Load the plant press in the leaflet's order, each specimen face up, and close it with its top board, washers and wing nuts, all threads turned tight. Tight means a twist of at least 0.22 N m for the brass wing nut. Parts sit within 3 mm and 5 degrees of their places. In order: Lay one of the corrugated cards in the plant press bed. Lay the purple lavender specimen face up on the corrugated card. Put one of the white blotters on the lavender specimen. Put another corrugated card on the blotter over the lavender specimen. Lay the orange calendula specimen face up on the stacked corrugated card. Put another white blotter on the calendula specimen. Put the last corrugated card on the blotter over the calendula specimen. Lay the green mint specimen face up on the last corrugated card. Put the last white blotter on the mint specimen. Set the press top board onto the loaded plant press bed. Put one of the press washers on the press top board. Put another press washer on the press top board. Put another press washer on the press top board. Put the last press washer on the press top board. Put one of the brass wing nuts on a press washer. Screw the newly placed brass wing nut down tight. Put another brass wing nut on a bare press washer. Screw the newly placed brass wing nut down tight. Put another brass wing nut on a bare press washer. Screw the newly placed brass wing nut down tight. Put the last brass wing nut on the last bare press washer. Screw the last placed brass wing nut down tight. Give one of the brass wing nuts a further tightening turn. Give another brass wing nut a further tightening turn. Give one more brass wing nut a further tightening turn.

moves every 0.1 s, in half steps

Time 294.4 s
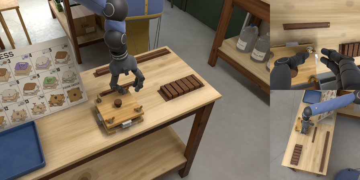C544 R494666423517598505594482528036t500470677i515528678m485529678e401559493

R493498507500570500500
R495498509502576500500
R498500511502568500500e480520501
R500498514502542500500e492512499
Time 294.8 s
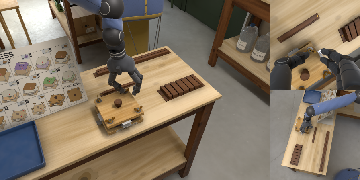C544 R493666422517598496597482483035t500471677i515528678m485529678e394563494

Rt500498500
R504500515502506500500
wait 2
R502498512t500498501
R501494506502502500500
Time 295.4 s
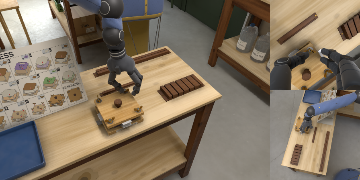C544 R493666422518598496596482481035t500470677i515528678m485529678e394564495

R498486502502498500500
R495478497500490500500t500498500
R487474494500476500500
R478476491500458500500
